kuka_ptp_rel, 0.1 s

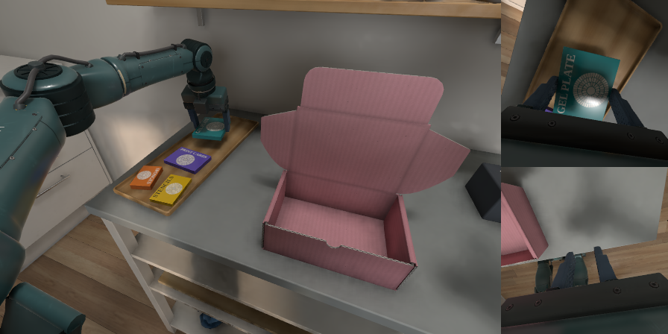R joints 132 55 -116 117 114 -89 54, 381 -236 961, -1 -1 -100, 3 -100 1, 32. L joints 99 38 -102 52 94 -77 24, 650 368 880, 24 4 -97, 19 -98 1, 84. Torso joints 273. Base. Head 22 38. Camera 110 32 1214, 73 29 -62, 37 -93 0

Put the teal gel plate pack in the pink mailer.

R: PTP_REL {A1 -0.15, A2 -0.05, A3 -0.06, A4 -0.22, A5 -0.04, A6 0.05, A7 -0.19}
L: PTP_REL {A1 0.96, A2 3.31, A3 0.04, A4 7.76, A5 -1.17, A6 -0.63, A7 3.98}
L: GRIP(82.0)
